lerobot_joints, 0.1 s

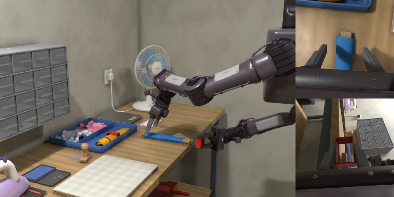R joints -22 -6 12 90 -68 7 68, 394 -20 835, 59 81 0, 0 0 100, 38. L joints 63 2 -65 54 -64 -49 -66, 642 -25 879, 41 -2 -91, -4 -100 0, 74. Torso joints 758. Base. Camera 24 1420 1405, 39 -89 -24, -92 -40 -1
{"right_j1.pos": -21.6, "right_j2.pos": -6.4, "right_j3.pos": 11.6, "right_j4.pos": 89.8, "right_j5.pos": -68.3, "right_j6.pos": 7.4, "right_j7.pos": 68.2, "right_grip.pos": 34, "left_j1.pos": 63.2, "left_j2.pos": 2.4, "left_j3.pos": -65.1, "left_j4.pos": 53.6, "left_j5.pos": -64.1, "left_j6.pos": -49.2, "left_j7.pos": -65.6, "left_grip.pos": 68, "t1.pos": 758.2, "forward.pos": 0.0, "left.pos": 0.0, "turn_left.pos": 0.0}

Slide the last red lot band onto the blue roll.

{"right_j1.pos": -20.6, "right_j2.pos": -6.2, "right_j3.pos": 11.4, "right_j4.pos": 88.9, "right_j5.pos": -68.0, "right_j6.pos": 7.3, "right_j7.pos": 68.4, "right_grip.pos": 32, "left_j1.pos": 63.0, "left_j2.pos": 1.8, "left_j3.pos": -66.1, "left_j4.pos": 51.6, "left_j5.pos": -61.9, "left_j6.pos": -48.2, "left_j7.pos": -67.2, "left_grip.pos": 65, "t1.pos": 758.2, "forward.pos": 0.0, "left.pos": 0.1, "turn_left.pos": 0.0}
